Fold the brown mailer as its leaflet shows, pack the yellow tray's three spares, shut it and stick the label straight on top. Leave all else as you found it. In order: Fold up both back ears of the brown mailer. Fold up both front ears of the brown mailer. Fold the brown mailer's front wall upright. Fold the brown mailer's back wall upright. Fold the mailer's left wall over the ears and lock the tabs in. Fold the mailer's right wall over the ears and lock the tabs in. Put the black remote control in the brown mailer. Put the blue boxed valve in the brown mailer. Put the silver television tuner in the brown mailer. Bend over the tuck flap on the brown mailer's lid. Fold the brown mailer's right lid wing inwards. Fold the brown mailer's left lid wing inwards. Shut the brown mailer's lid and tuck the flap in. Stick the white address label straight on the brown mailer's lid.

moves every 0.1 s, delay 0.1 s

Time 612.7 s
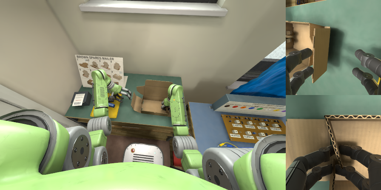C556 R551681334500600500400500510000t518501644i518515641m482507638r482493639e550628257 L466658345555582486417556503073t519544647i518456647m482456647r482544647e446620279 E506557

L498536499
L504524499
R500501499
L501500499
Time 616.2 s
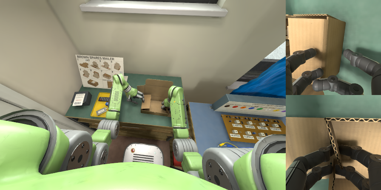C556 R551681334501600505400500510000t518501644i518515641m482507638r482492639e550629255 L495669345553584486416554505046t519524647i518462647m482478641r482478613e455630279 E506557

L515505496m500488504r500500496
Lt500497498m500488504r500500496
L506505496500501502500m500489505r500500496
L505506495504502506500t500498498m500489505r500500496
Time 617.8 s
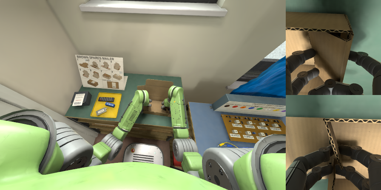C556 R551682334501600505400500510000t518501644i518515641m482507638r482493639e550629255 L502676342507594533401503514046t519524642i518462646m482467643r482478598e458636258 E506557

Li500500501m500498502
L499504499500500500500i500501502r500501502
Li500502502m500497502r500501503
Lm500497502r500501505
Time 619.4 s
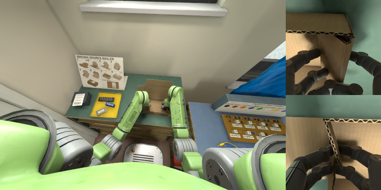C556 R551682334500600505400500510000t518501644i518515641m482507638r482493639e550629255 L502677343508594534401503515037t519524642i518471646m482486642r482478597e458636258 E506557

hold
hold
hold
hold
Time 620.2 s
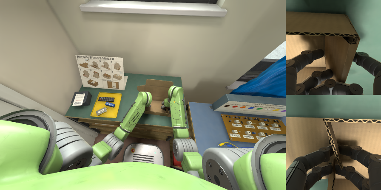C556 R551682335501600506400500510000t518501644i518515641m482507638r482492639e550630255 L503678343499593536401494511032t519525642i518476645m482493639r482478599e459636259 E506557

L500518500499497508500m500506497
L499518499498497506500m500506497r500501500
L497517498r500500504
Lr500500505
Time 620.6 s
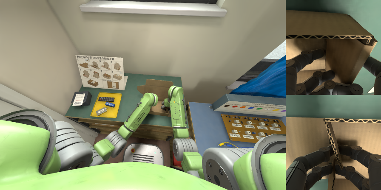C556 R551682335501600506400500510000t518501644i518515641m482507638r482492639e550630256 L503679344488592538402484507035t519527643i518476645m482496637r482479594e463635262 E506557

L496512498
L496507498
L496502498498500499500
L497499499498500498500r500500501
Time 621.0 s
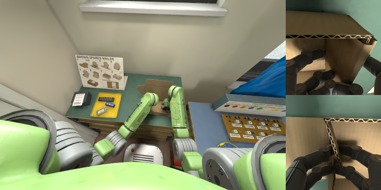C556 R551681334500600505400500510000t518501644i518515641m482507638r482493639e550629255 L503679343487592537402483507035t519528643i518476645m482496637r482478597e463635262 E506557

L497498499r500500501
Lr500500502
Lr500501503
Lm500505498r500502504
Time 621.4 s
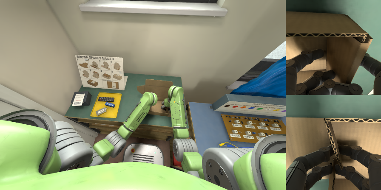C556 R551681334500600505400500510000t518501644i518515641m482507638r482493639e550629254 L502679343488593536402484508034t519526643i518476645m482497637r482477597e462635261 E506557

Lm500506497
hold
hold
L499500500
hold
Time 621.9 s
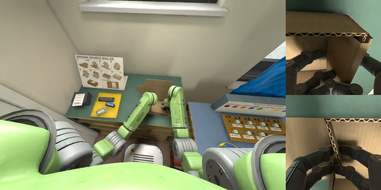C556 R551681334500600505400500510000t518501644i518515641m482507638r482493639e550629254 L502679343488593536402484508034t519527643i518476645m482497637r482478598e462635261 E506557

hold
Li500506502m500508497r500501499
Li500513496m500511493
Li500513496r500501498
Li500512495m500510493
Li500512495r500500501
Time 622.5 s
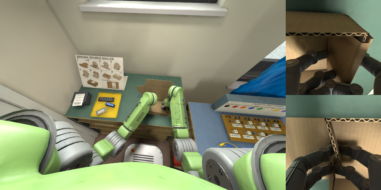C556 R551681334500600505400500510000t518501644i518515641m482507638r482493639e550629254 L502679343488593536402485508024t519527643i518487643m482498637r482479596e462635261 E506557

Li500512494r500499502
Li500511494r500499504
L499500499i500511494m500507496
hold
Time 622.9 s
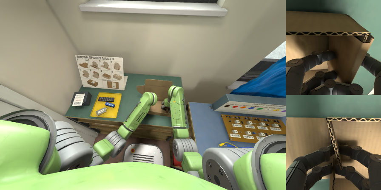C556 R551681334500600505400500510000t518501644i518515641m482507638r482493639e550629254 L502679343488593536402485508016t519528643i518495640m482500636r482478597e462635261 E506557

hold
hold
Li500511493m500510492r500500497
Lm500510493r500501496
Li500510494r500501496
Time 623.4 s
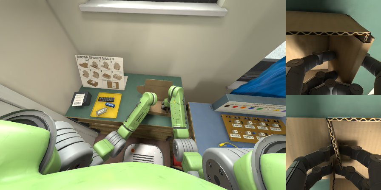C556 R551681334500600506400500510000t518501644i518515641m482507638r482493639e550629254 L502679343488593536401485508016t519528644i518496639m482500635r482478599e462635261 E506557

Li500508496m500507496r500500497
Lt500491497i500507496r500499499
Lr500498501
Lr500498502
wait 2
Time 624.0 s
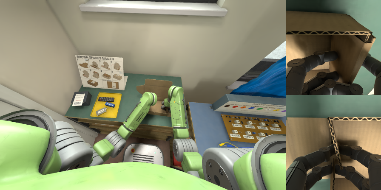C556 R551681334500600506400500510000t518501644i518515641m482507638r482493639e550629254 L502679343488593535401485508014t519529644i518499638m482503633r482479597e462635261 E506557

L499499500500500499500r500500501
L499499500500500498500
L499499500500500498500i500508495
Li500508495
L499500499i500509494
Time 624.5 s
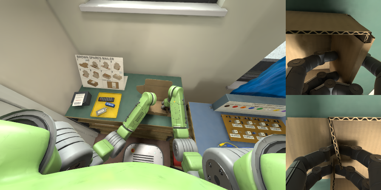C556 R551681334500600506400500510000t518501644i518515641m482507638r482493639e550629254 L502678343490593536401486508014t519529644i518499637m482503633r482478597e462635261 E506557

L500501499
L500503499
L499505499
R499503498 L499509499500499502500m500506496r500499500
L499512499500499503500m500507495
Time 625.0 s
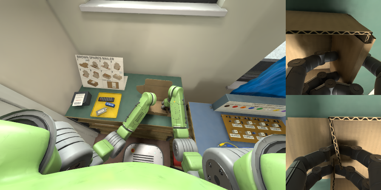C556 R551681335500600506400500510000t518501644i518515641m482507638r482493639e550629255 L502679343490593536401487508013t519529644i518500637m482503633r482479597e462635261 E506557

R500504499 L499515499499499502500m500507495
L498518499m500508495r500498500
L498520499m500508494r500497499
L497522499r500496499
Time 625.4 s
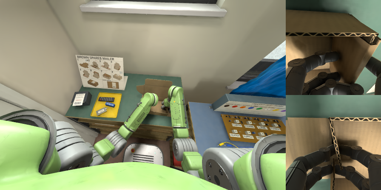C556 R551682335500600506400500510000t518501644i518515641m482507638r482493639e550630256 L503679344487592538402483507013t519531644i518501635m482505632r482479598e463635263 E506557

L497523499
hold
hold
L496515499m500507495r500499499
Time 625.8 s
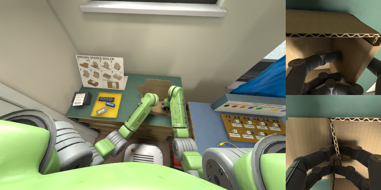C556 R551682336500600506401500510000t518501644i518515641m482507638r482493639e550630256 L503680345486591538402482506014t519532644i518502635m482506630r482479598e463635263 E506557

L496508499m500508494r500498499
R499503500 L494502499497500497500
L493497499498501497500r500497499
L494496500m500509493
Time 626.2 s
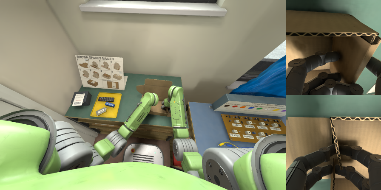C556 R551681335500600506401500510000t518501644i518515641m482507638r482493639e549629255 L502679343487592536402483507013t519531644i518502636m482506630r482479597e462635262 E506557

hold
hold
L499499499500499499500
L499499499
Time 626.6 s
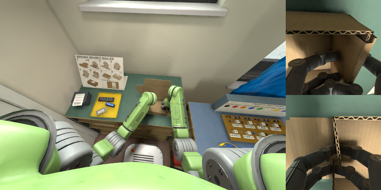C556 R551681334500600506400500510000t518501644i518515641m482507638r482493639e550629255 L501678343488593536402484508012t519530644i518502636m482505630r482478597e462635261 E506557

Lt500506499i500509494m500508495r500501500
Lt500496498i500510493m500509492
hold
Lt500493498i500507495m500506494r500498500
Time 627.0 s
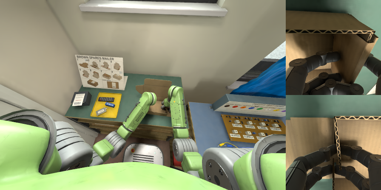C556 R551681334500600506401500510000t518501644i518515641m482507638r482493639e550629254 L501678343488593536401485508013t519533643i518504634m482508628r482480597e462635261 E506557

Lt500495498m500506495r500497500
Lr500496501
Lm500506496r500498500
hold
Lt500496498r500499500
Lm500507495
Lm500507494
Lt500496498
Lt500497498m500508493r500497500
Lt500500499i500494505m500495506r500497501
Lt500489498i500489506m500490507r500496500
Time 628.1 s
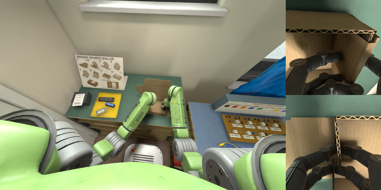C556 R551681334500600506401500510000t518501644i518515641m482507638r482493639e550629254 L501678343489593536401485507013t519533642i518504634m482508627r482479597e462635261 E506557

Li500489506m500490507r500498500
Lt500491499i500488506m500489507r500500499
Li500488505m500489506r500501500
Li500488504m500489505
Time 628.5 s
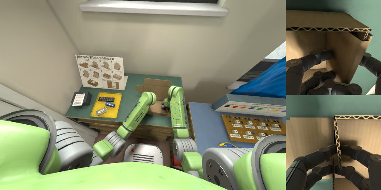C556 R551681334500600506401500510000t518501644i518515641m482507638r482493639e550629255 L501678343488593536401485508020t519528642i518492641m482497635r482477597e462635261 E506557

Li500488504m500488505
Li500488502m500489504
hold
hold
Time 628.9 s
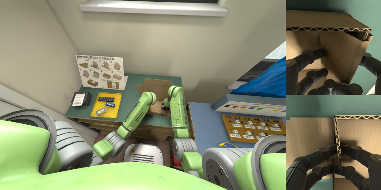C556 R551681335500600506400500510000t518501644i518515641m482507638r482493639e550629255 L501678343488593536401485508037t519529642i518476646m482482643r482478597e462635261 E506557

hold
hold
L498500501500500499500
L495500502500501498500
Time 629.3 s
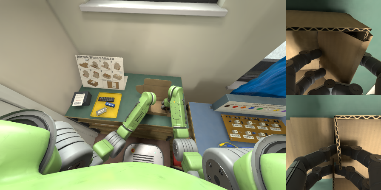C556 R551681335500600506400500510000t518501644i518515641m482507638r482493639e550629255 L501678343489593536401485508040t519528642i518473646m482479643r482478597e462635261 E506557

L493500502
L492501502t500495499i500505498r500501500
L494502501t500496499r500502502
L496502500i500507498r500504504
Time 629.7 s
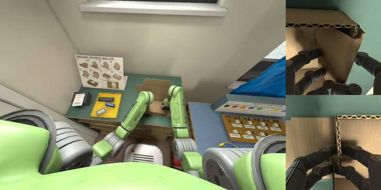C556 R551681335500600506401500510000t518501644i518515641m482507638r482493639e550629255 L498678344490593536401487509034t519523641i518472646m482479643r482477595e460635260 E506557

Lt500498500i500508497r500505506
Lt500496499i500509497r500504507
Lt500495499r500504509
hold
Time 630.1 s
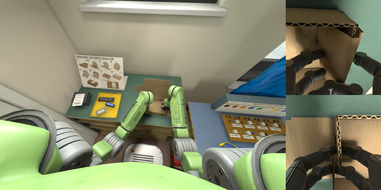C556 R551681335500600506401500510000t518501644i518515641m482507638r482493639e550629255 L498678344490593536401486509027t519521641i518477643m482479643r482478596e460635260 E506557

Li500496502r500500502
Lt500495498i500506501m500506501r500501501
Lt500494498m500512495
Lt500494498i500508500m500512495r500503503
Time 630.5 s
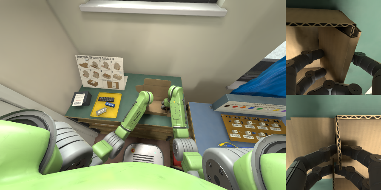C556 R551681335500600506401500510000t518501644i518515641m482507638r482493639e550629255 L498678344490593536401486509024t519519640i518478645m482482643r482477595e460635260 E506557

Lt500494498m500512495r500504506
Li500503500m500511494r500504508
Li500502501m500511494r500504509
Li500502501m500511494r500504509
